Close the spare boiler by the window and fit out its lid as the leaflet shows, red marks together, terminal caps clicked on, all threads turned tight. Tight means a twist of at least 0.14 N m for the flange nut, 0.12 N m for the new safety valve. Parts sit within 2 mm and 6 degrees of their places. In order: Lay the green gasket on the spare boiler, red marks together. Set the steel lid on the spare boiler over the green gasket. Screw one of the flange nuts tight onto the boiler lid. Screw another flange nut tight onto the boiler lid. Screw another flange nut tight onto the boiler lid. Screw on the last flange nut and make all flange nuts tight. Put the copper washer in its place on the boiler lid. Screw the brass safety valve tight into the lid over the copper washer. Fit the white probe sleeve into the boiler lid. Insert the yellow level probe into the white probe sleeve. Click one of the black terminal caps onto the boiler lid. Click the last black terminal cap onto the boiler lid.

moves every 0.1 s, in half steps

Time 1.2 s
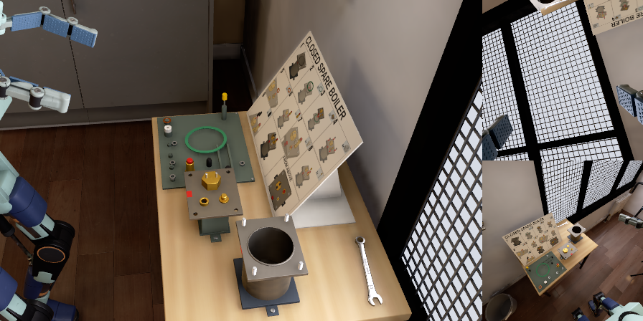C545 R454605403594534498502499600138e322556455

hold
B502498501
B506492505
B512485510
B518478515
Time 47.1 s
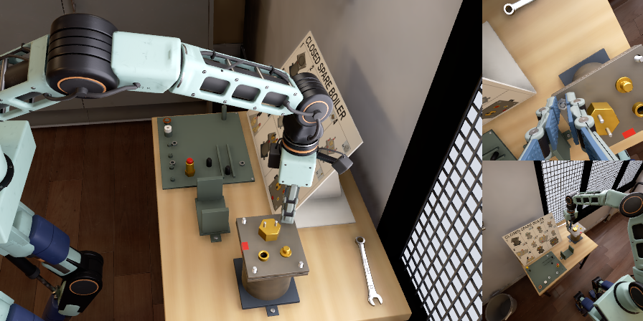C545 R536699422501600502478502402012e455600402

R499496502499610498500
R499496502501608498500
R499496502500608500500
R499496502500606500500
R499496502501606498500e499490520
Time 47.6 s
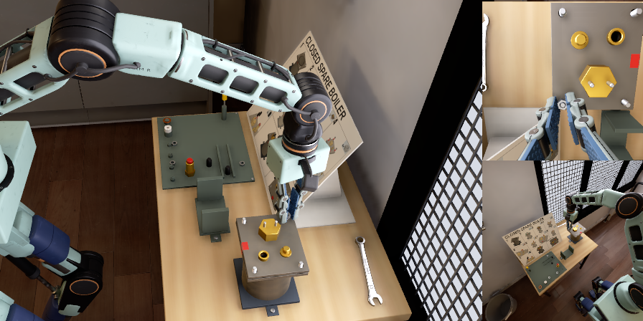C545 R536699422501600501406501467012e455597409

R499496502501608498500
R501496502501606498500
R501496502501598498500
R501496502501562498500
hold
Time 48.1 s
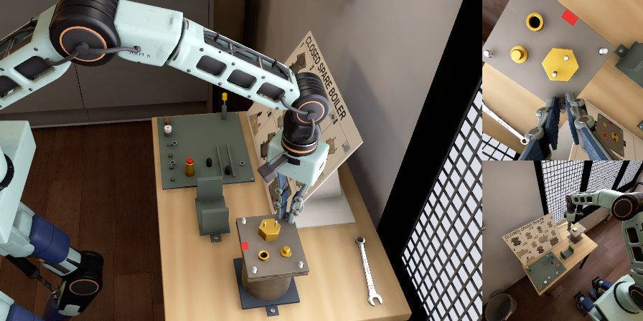C545 R536699423501600501414500551012e454596415

hold
hold
R501496502500500500510
hold
R500498500
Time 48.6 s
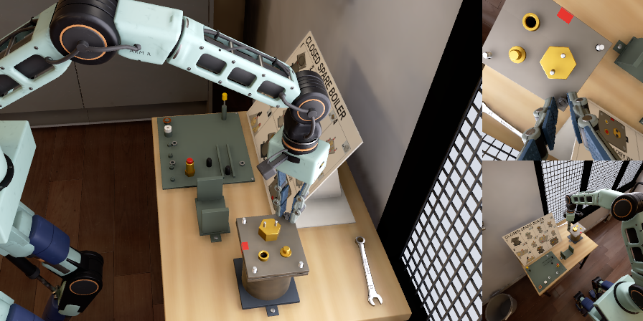C545 R536698423501600501415500553018e454596416

hold
R501502498500474500500
R500500500500432500500
R499500498500404500500e500504471
R498500499500394500500
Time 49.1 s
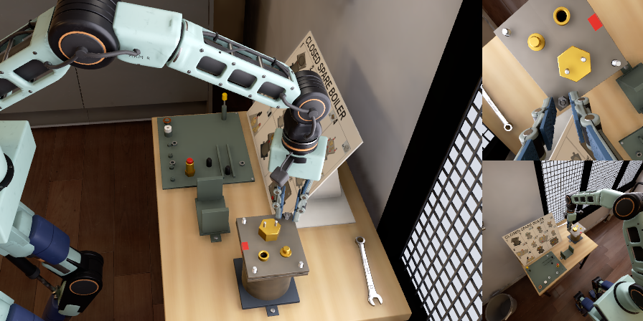C545 R536698423501600501401501512022e454596412

R500500500499394502500
R500500500499392502500
R500500500500394500500e500510469
R499500498500392500500
R500500500500394500500
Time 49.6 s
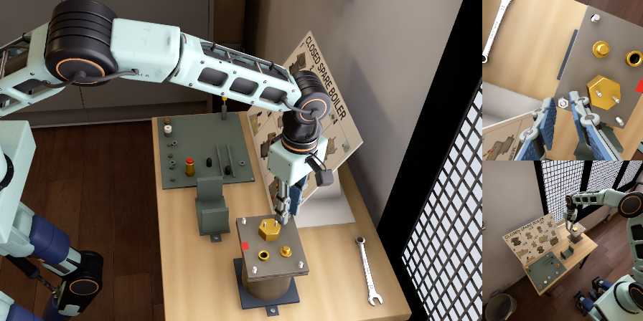C545 R536698423501600501437502423023e454599405

R500500500499394502500
R500500500499394502500e503516474
R500502500500392500500
R500500500500394500500
R499500502500394500500e502518476
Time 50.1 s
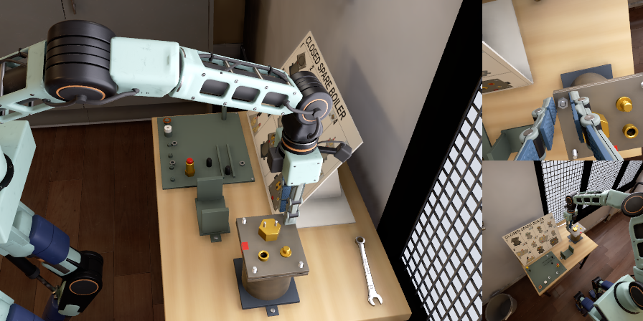C545 R536698423501600501532501405023e455602399

R500500500499394502500
R499502498499394502500
R500502500500392500500
R500500500500394500500e502518476
R500500500500394500500
